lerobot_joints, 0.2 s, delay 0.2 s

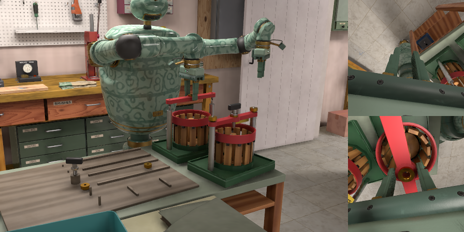R joints 108 15 -91 109 -114 106 156, 384 -4 241, 0 1 -100, -99 11 0, 42. L joints 99 70 -72 107 151 -141 -63, 433 380 301, -1 0 -100, 41 -91 0, 24. Torso joints 321. Base. Camera 1511 -1031 570, -74 62 -26, 64 77 1
{"right_j1.pos": 107.7, "right_j2.pos": 15.2, "right_j3.pos": -91.2, "right_j4.pos": 109.0, "right_j5.pos": -114.0, "right_j6.pos": 106.2, "right_j7.pos": 156.0, "right_grip.pos": 38, "left_j1.pos": 99.3, "left_j2.pos": 69.7, "left_j3.pos": -71.6, "left_j4.pos": 106.6, "left_j5.pos": 151.1, "left_j6.pos": -140.6, "left_j7.pos": -63.4, "left_grip.pos": 22, "t1.pos": 320.9, "forward.pos": 0.0, "left.pos": 0.0, "turn_left.pos": 0.0}

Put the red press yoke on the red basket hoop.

{"right_j1.pos": 105.3, "right_j2.pos": 15.2, "right_j3.pos": -92.8, "right_j4.pos": 109.5, "right_j5.pos": -116.1, "right_j6.pos": 104.3, "right_j7.pos": 157.5, "right_grip.pos": 29, "left_j1.pos": 99.3, "left_j2.pos": 69.7, "left_j3.pos": -71.6, "left_j4.pos": 106.7, "left_j5.pos": 151.1, "left_j6.pos": -140.5, "left_j7.pos": -63.4, "left_grip.pos": 22, "t1.pos": 321.1, "forward.pos": 0.0, "left.pos": -0.1, "turn_left.pos": 0.0}
